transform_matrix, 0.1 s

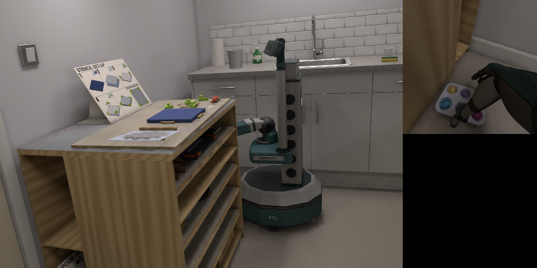R 504 245 55, 4 45 -89, 99 -10 -1, 72, tips 15 -12 123, 15 105 124, 6 43 74. Base. Camera -269 2196 1227, 32 -91 -28, -95 -30 -9
matrix: 0.098 0.994 0.036 0.504 0.888 -0.104 0.448 0.245 0.449 -0.012 -0.893 0.055; gripper: 0.072; thumb: 0.015 -0.012 0.123; index: 0.015 0.105 0.124; middle: 0.006 0.043 0.074
base: 0.000 0.000 0.000

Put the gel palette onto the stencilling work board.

matrix: 0.097 0.994 0.040 0.504 0.888 -0.105 0.448 0.245 0.449 -0.008 -0.893 0.038; middle: 0.007 0.044 0.074
